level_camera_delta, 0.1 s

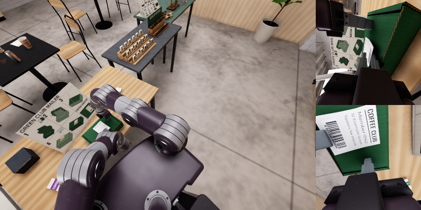R -378 887 416, 1 100 0, -82 1 58, 0. L -367 874 306, -76 37 53, 31 93 -21, 14. Base. Camera 1753, 0 86 52, 100 0 0

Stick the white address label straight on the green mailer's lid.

R500504500500500500501 L501499500500500500501 B500500500
